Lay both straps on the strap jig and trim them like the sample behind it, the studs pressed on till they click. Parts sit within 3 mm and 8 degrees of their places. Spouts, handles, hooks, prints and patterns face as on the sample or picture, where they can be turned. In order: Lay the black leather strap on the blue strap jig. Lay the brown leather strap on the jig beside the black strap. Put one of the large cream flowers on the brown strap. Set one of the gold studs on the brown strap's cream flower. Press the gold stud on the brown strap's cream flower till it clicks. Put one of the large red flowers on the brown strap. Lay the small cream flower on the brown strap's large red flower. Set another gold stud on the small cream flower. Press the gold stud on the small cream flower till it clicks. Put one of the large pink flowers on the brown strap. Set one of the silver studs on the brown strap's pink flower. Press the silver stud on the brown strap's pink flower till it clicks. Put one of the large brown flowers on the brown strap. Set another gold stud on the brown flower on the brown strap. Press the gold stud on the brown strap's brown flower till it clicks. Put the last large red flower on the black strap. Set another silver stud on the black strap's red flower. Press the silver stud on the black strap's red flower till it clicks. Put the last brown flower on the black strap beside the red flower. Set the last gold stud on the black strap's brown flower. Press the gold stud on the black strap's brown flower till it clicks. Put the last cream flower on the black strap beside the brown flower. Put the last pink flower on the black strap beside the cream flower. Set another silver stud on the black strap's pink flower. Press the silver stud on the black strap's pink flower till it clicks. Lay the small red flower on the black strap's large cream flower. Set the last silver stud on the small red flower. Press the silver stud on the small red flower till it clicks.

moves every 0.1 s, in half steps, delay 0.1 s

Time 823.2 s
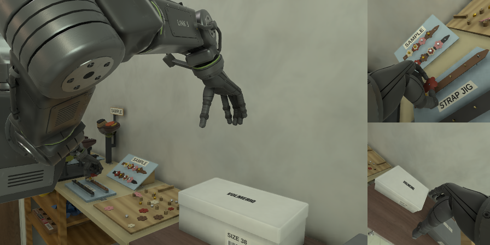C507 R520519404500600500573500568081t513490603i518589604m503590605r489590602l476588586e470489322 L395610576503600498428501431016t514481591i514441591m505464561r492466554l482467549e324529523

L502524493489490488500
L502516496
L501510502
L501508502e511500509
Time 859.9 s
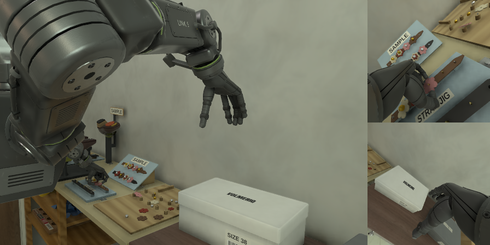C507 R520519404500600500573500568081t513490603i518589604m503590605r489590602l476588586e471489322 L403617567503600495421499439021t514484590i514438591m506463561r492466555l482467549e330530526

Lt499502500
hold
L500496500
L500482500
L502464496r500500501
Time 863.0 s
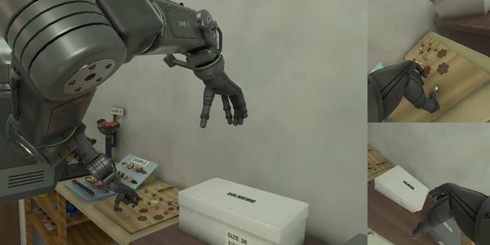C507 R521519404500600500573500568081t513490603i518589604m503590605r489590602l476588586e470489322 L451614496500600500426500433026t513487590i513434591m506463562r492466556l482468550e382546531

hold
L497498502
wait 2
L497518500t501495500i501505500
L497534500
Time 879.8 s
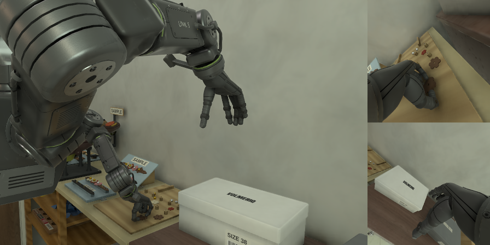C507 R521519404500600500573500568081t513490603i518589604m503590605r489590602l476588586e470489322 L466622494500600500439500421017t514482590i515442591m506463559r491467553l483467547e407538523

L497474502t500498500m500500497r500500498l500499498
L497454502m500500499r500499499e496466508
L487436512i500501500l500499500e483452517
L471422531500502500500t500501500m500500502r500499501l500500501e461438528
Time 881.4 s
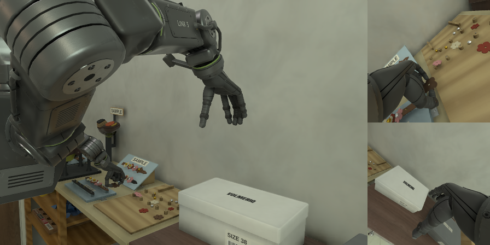C507 R520519404500600500573500568081t513490603i518589604m503590605r489590602l476588586e470489322 L429607538500600500430500428017t514482590i514442591m506463561r492466554l482467549e349527534

L411502602502508499500
L413504598502508499500
L424508585e444508471
L440512566500504500500
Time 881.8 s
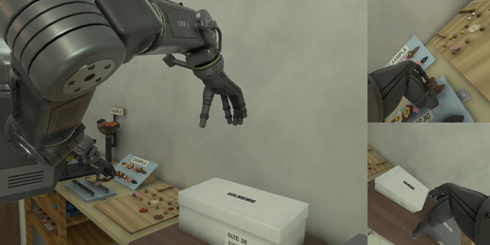C507 R520519404500600500573500568081t513490603i518589604m503590605r489590602l476588586e470489322 L416607552500600500428500431017t514482590i514442591m506463561r492466554l482467549e334527529

L460510544
L478506524
hold
hold
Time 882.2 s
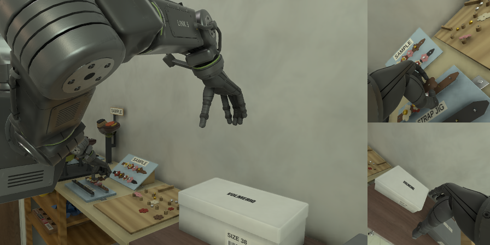C507 R520519404500600500573500568081t513490603i518589604m503590605r489590602l476588586e471489322 L408609561500600500426500432017t514482590i514442591m506463561r492466554l482467549e329528526

hold
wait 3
L502498496500502500500
hold
hold
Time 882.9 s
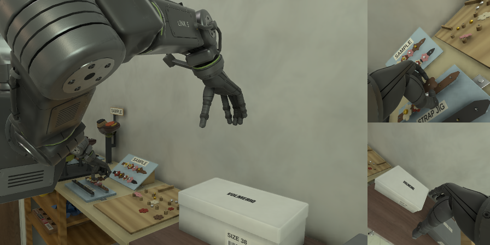C507 R520519404500600500573500568081t513490603i518589604m503590605r489590602l476588586e471489322 L408609561500600500426500432017t514482590i514442591m506463561r492466554l482467549e329528526

hold
hold
L500504497498498497500
L501512494494496492500
L503520490488494484500
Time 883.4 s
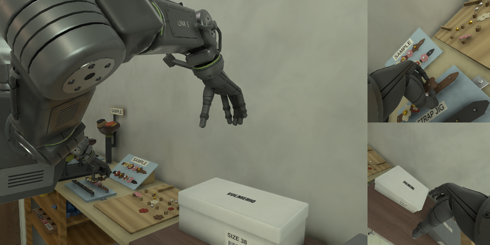C507 R520519404500600500573500568081t513490603i518589604m503590605r489590602l476588586e471489322 L409609561500600500426500433017t514482590i514442591m506463561r492466554l482467549e329528526

L503526488483494480500
L503526488484494482500
L502522489487496485500
L501516494493496490500
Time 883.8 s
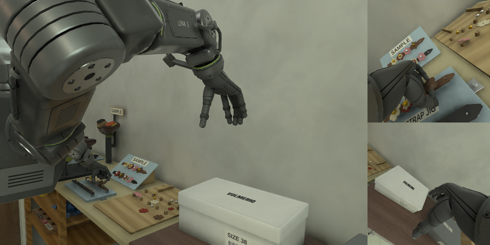C507 R520519404500600500573500568081t513490603i518589604m503590605r489590602l476588586e471489322 L410614559510599491429501430017t514482590i514442591m506463561r492466554l482467549e329529526

L502510499
L501508502
L500506503
L500506503
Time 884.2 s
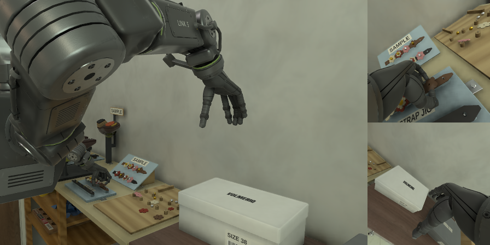C507 R520519404500600500573500568081t513490603i518589604m503590605r489590602l476588586e471489322 L410616559513599489430502429017t514482590i514442591m506463561r492466554l482467549e330530527

L500506500
L499506498
hold
hold
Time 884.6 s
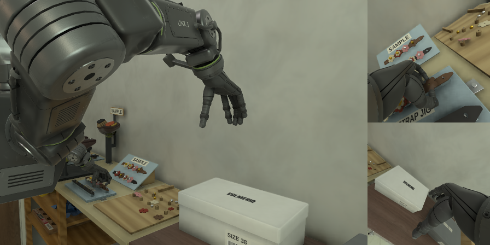C507 R520519404500600500573500568081t513490603i518589604m503590605r489590602l476588586e471489322 L410617559514598489430502429017t514482590i514442591m506463561r492466554l482467549e331530527

hold
hold
hold
hold
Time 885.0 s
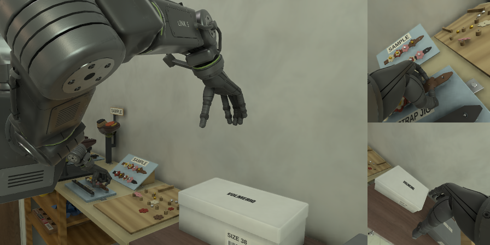C507 R520519404500600500573500568081t513490603i518589604m503590605r489590602l476588586e471489322 L410617559514598489430502429017t514482590i514442591m506463561r492466554l482467549e331530527

Li500501500
L499498498t500501500i500499500
Lt500502500i500498500
Lt500503500i500497500
Lt500503500i500497500
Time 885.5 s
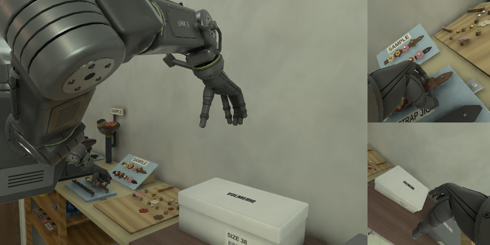C507 R520519404500600500573500568081t513490603i518589604m503590605r489590602l476588586e471489322 L410617559513599489430502429018t514482590i514440592m506463561r492466554l482467549e331530527

Lt499504500i499495500
Lr500500501
Lm500500501l500500501
hold
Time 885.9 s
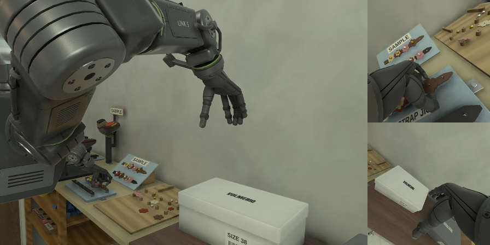C507 R520519404500600500573500568081t513490603i518589604m503590605r489590602l476588586e471489322 L410617559514599489430502429025t513487590i513436592m506463561r492466554l482467549e331530527

L499496498
L499482498
L503464498
L526446491501502502500
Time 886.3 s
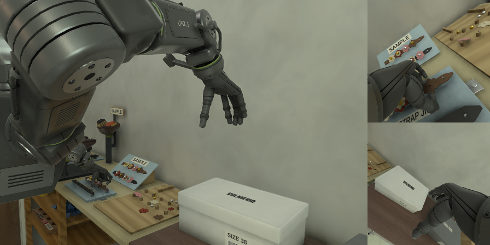C507 R520519404500600500573500568081t513490603i518589604m503590605r489590602l476588586e471489322 L410616559513599489430502429026t513487590i513435592m506463562r492466555l482467550e330530527

L556440481502502503500
L590454471504502505500
L614474463505502506500
L628490458508502507500e609500541
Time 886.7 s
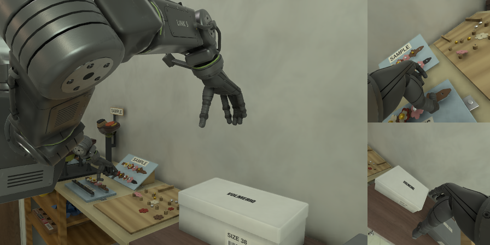C507 R520519404500600500573500568081t513490603i518589604m503590605r489590602l476588586e471489322 L419608557511599490429501430026t513487590i513435592m506463562r492466555l482467550e332528528

L633496458508504507500e622502538
L634496456508504507500
L634496456508504507500
L634500456508502507500
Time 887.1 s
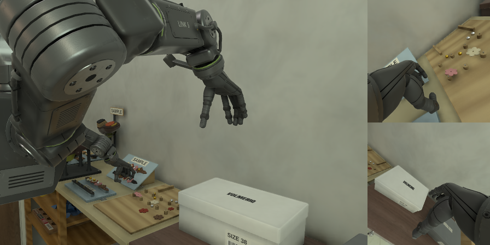C507 R520519404500600500573500568081t513490603i518589604m503590605r489590602l476588586e470489322 L441607550507600494428501431026t513487590i513435592m506463562r492466555l482467550e351529534

L633506455508502507500
L628518458508502507500e643518489
L618530461508502507500e636522480
L591536468506502505500
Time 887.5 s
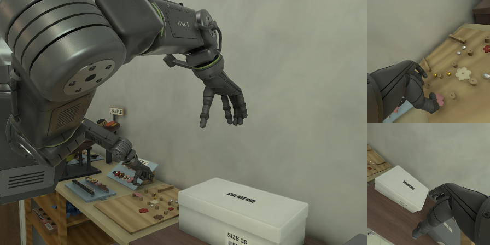C507 R520519404500600500573500568081t513490603i518589604m503590605r489590602l476588586e470489322 L462609544502600498427500432026t513487590i513435592m506463562r492466555l482467550e373531535

L561536478505502504500
L531524488
L512512496
hold
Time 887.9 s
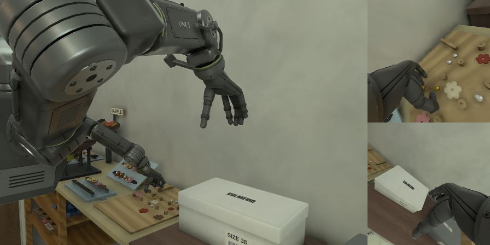C507 R521519404500600500573500568081t513490603i518589604m503590605r489590602l476588586e470489322 L473614541500600500426500433026t513487590i513435592m506463562r492466555l482467550e387535532

hold
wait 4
L496498501
hold
hold
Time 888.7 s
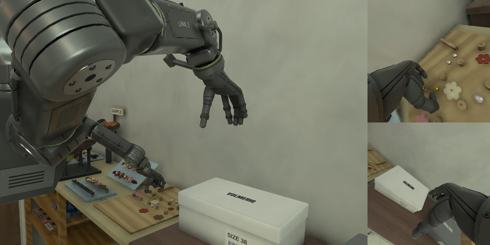C507 R521519404500600500573500568081t513490603i518589604m503590605r489590602l476588586e470489322 L473614541500600500426500433026t513487590i513435592m506463562r492466555l482467550e388535532

hold
L497516500t500498500i500503500
L497534500t501493500i501505500
L497542500t502490500
L497538500i501505500
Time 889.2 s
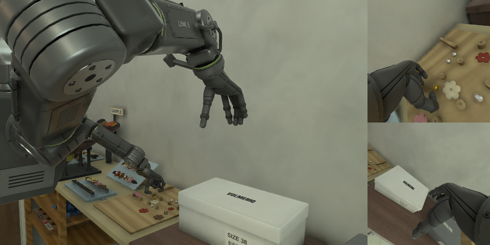C507 R520519404500600500573500568081t513490603i518589604m503590605r489590602l476588586e470489322 L473616541500600500426500433023t513485590i513437592m506463562r492466555l482467550e388537531

L497524500t500501500i500505500
Lt499502500i500504500
Lt500501500
Lt500498500
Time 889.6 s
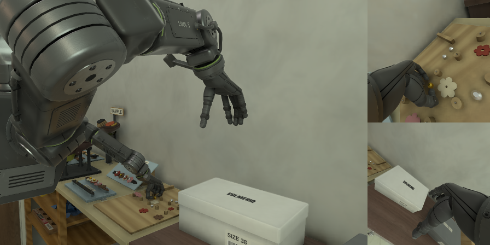C507 R521519404500600500573500568081t513490603i518589604m503590605r489590602l476588586e470489322 L473621541500600500426500433015t514481590i514443592m506463562r492466555l482467550e389540531

Lt500499500i500502500
Lt500496499i501505498m500500499r500500499l500500499
Lt501496500i501505500m499500500r500500501l501500500
Lt501496500i501505500
Lt500497500i500504501r500500501
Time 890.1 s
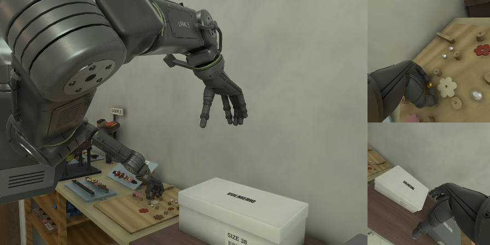C507 R521519404500600500573500568081t513490603i518589604m503590605r489590602l476588586e470489322 L473622541500600500426500433009t514477590i515447591m505463562r492466555l482467550e389540530

Lt500497500i500504500
Lt500497500i500505500
Lt500497500i501505500
Lt500501500i500501500
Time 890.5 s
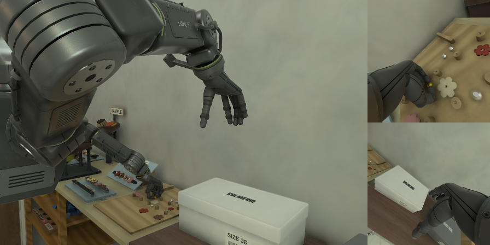C507 R521519404500600500573500568081t513490603i518589604m503590605r489590602l476588586e470489322 L473621541500600500426500433004t515474590i515451592m505463562r492466556l483468550e389540530

Lt500498499i500503498m500500499r500500499l500500499
Lt501495497i501505496m501500497r500500497l500500498
Lt501494497
L497490500t501493497i501507497m500500497l501500498
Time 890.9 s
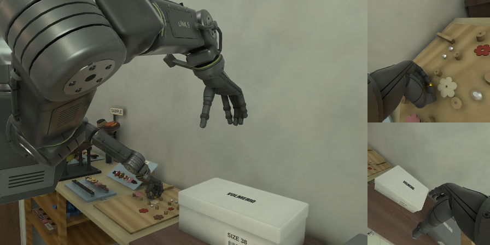C507 R521519404500600500573500568081t513490603i518589604m503590605r489590602l476588586e470489322 L473621541500600500426500433003t514473590i515453591m505463561r492466555l482467549e389540530

L497470500m500500497r500500498l501500498
L488444504r500500498e484462512
L470418510m500500497r500500498l500500498
L441418518r500500498l500500498
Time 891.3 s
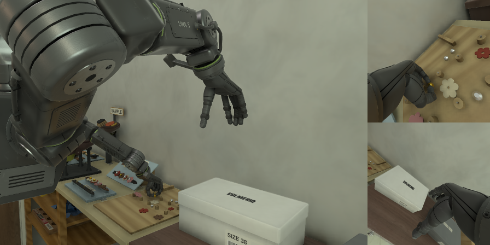C507 R521519404500600500573500568081t513490603i518589604m503590605r489590602l476588586e470489322 L472618541500600500426500433002t515473590i515453592m505463557r492466552l483467547e388538531

L405440530
L378466537m500500498r500500498l500500498
L365486542e369478511
L359494544e372482502
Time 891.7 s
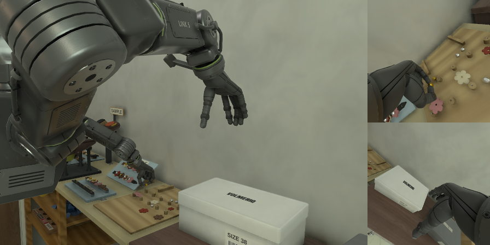C507 R521519404500600500573500568081t513490603i518589604m503590605r489590602l476588586e470489322 L460607545500600501426500433002t515473590i515453592m505463555r492466550l483467545e374531535

L357498542m500499499r500499498l500499499e371482493
L357500542
L359502541
L362506541
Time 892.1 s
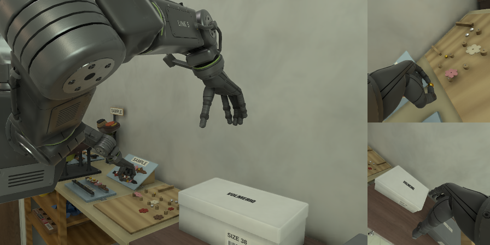C507 R520519404500600500573500568081t513490603i518589604m503590605r489590602l476588586e470489322 L438607552500600500426501433002t515473590i515453592m505463553r492466548l482467543e353528535

L366512541
L383518536m500500499r499499499l500499500
L408522527
L440520516
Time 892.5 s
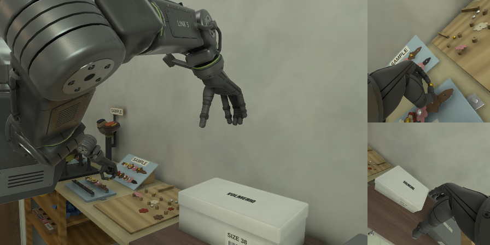C507 R520519404500600500573500568081t513490603i518589604m503590605r489590602l476588586e470489322 L416608559500600500426500433003t515473590i515453592m505462553r492465547l482466543e334528529

L469512508
hold
hold
hold
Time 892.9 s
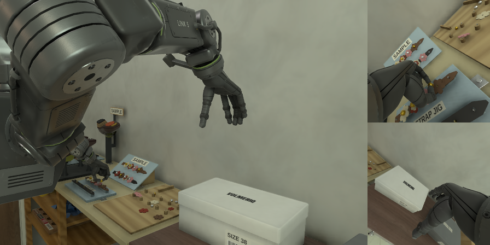C507 R520519404500600500573500568081t513490603i518589604m503590605r489590602l476588586e471489322 L409611561500600500426500433002t515473590i515453592m505462552r491465547l482465543e330528527

hold
hold
hold
L502498499
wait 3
L504508495
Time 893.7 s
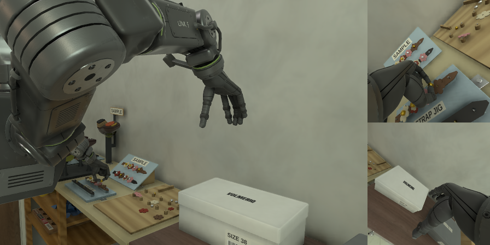C507 R520519404500600500573500568081t513490603i518589604m503590605r489590602l476588586e471489322 L409611561500600500426500433002t515473590i515453592m505462552r491465547l482465543e330528527

L507516492
L507520492
L504518495
L500514497
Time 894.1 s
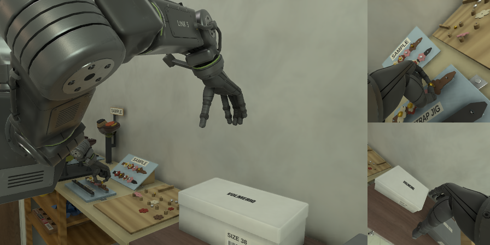C507 R520519404500600500573500568081t513490603i518589604m503590605r489590602l476588586e471489322 L410613560500600500426500433002t515473590i515453592m505462552r491465547l482465543e331529527

L500512497
hold
hold
hold
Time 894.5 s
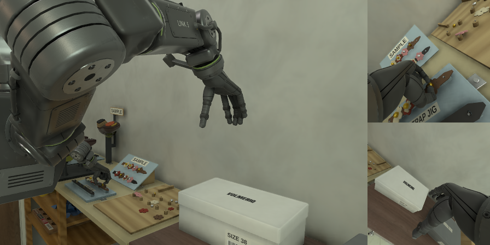C507 R520519404500600500573500568081t513490603i518589604m503590605r489590602l476588586e471489322 L410615560500600500426500433002t515473590i515453592m505462552r491465547l482465543e332530528

hold
Lt501497499i501503498
Lt501500500i500501500
Lt500501500i500499500
Lt500502500i500498500
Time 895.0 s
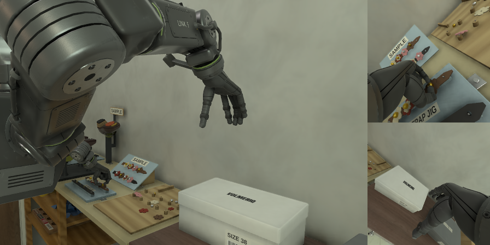C507 R520519404500600500573500568081t513490603i518589604m503590605r489590602l476588586e471489322 L410615560500600500426500433003t515473590i516453592m505462552r491465547l482465543e332530528

hold
Li500499500
L497494500
L499486498t500499500i500497500m500501503r500500501l500500501
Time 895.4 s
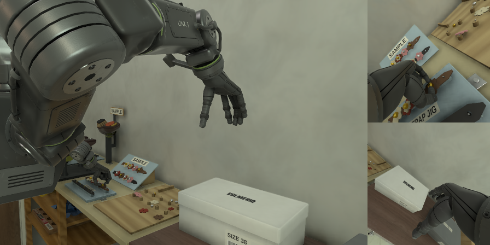C507 R520519404500600500573500568081t513490603i518589604m503590605r489590602l476588586e471489322 L410615560500600500426500433006t515475590i516451592m505462552r491465547l482465543e332530528

L499482498t500498500m500501505r500501503l501502502
Ll500501504
Lt500498500m500500505r500501506l500501503
Li499500500m500500505
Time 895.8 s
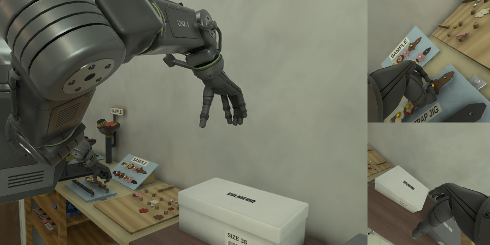C507 R520519404500600500573500568081t513490603i518589604m503590605r489590602l476588586e471489322 L410613560500600500426500433005t515474590i516449592m505463556r491466549l482467545e331529528

Lm500500505l500500501
Lr500500502l501500501
Lt499498500i500503500r500500502l501500503
Lt500496500i501505500
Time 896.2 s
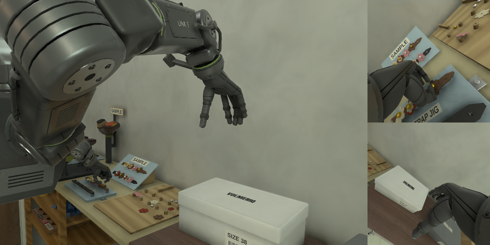C507 R520519404500600500573500568081t513490603i518589604m503590605r489590602l476588586e471489322 L410613560500600500426500433004t515473590i515448592m505464561r491466554l481467547e331529528

Lt500496500i501505500
Lt500496500i501505500
Lt500497500i501505499
Lt500497500i500504499
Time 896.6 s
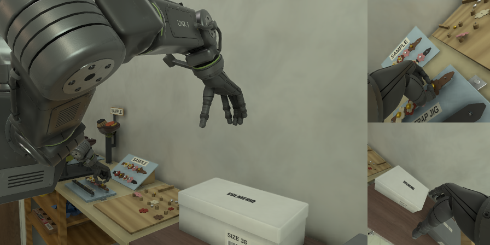C507 R520519404500600500573500568081t513490603i518589604m503590605r489590602l476588586e471489322 L410613560500600500426500433000t515469590i516454592m505464562r491466556l482467550e331529528

L499500498t500497500
L496508498t500496500
L496518498t500499499i500502499
L496526498t500498498i500503498m500500498r500500498l500500499
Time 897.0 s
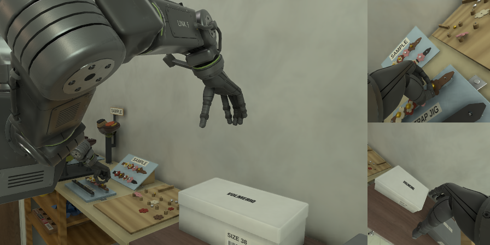C507 R520519404500600500573500568081t513490603i518589604m503590605r489590602l476588586e471489322 L410613560500600500426500433000t515466591i516456592m505464562r491466556l482467550e331529528

L494536499t501492495i502510495m500500497l500500498
L494536499t503485492i503515491r500500497e515506507
L494532502t504482490i504517490m500500497l501500498e515504507
Lm500500497r500500498l501499498
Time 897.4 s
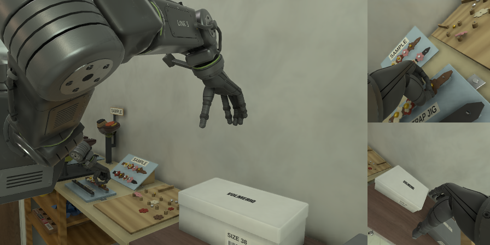C507 R520519403500600500573500568081t513490603i518589604m503590605r489590602l476588586e471489322 L410615560501600501426501433000t514466588i516457589m506463560r491466554l482467548e332530528

Lr500500498
Lm500500497r500500498l500500498
Lr500500498l500500498
Lm500500497r500500498
Lr500500498l500499498
